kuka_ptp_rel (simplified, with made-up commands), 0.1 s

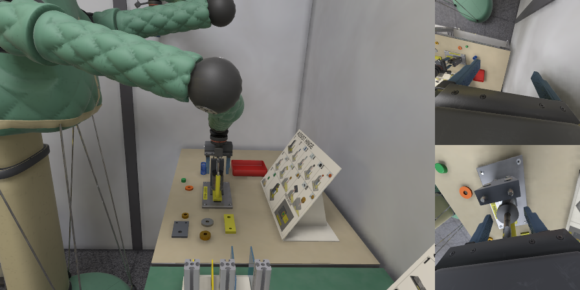R joints 79 18 -112 104 -108 68 0, 624 79 115, 0 0 -100, 100 1 0, 68. L joints 99 -7 63 137 64 102 46, 301 578 641, 0 0 -100, 0 100 0, 110. Torso joints 864. Base. Camera 586 -991 602, 3 94 -33, 100 -2 3

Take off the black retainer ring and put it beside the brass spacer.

R: PTP_REL {A1 0.00, A2 0.07, A3 -0.02, A4 0.05, A5 0.00, A6 0.00, A7 -0.03}
R: GRIP(27.8)
